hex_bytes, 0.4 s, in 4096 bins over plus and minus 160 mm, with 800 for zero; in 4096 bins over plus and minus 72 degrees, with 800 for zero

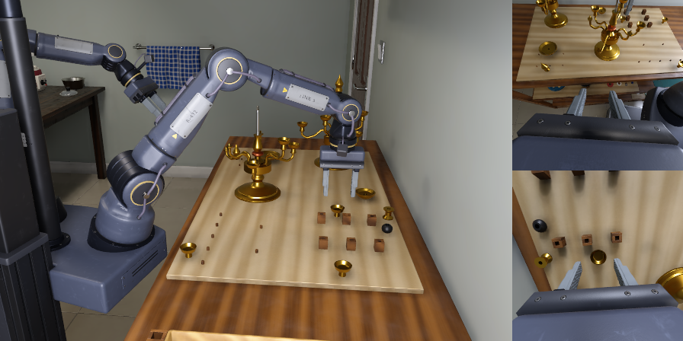R 222 496 1129, 0 100 0, -99 0 10, 60. L -288 352 1402, 66 73 -17, -25 0 -97, 42. Base. Camera 581, 0 36 93, 100 0 0

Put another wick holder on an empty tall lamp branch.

7F980C92880080080073D8008008008008008009D7800800800
